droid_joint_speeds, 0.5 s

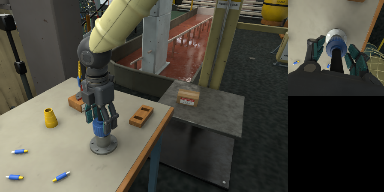R joints 126 19 18 97 -42 -39 -68, 784 -232 104, 0 0 -100, -99 -16 0, 70. Torso joints 675. Camera 346 19 513, 60 -60 -53, -69 -72 4

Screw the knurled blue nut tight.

[0.00, 0.00, 0.00, 0.00, 0.00, 0.00, -0.01, 0.73, 0.000]
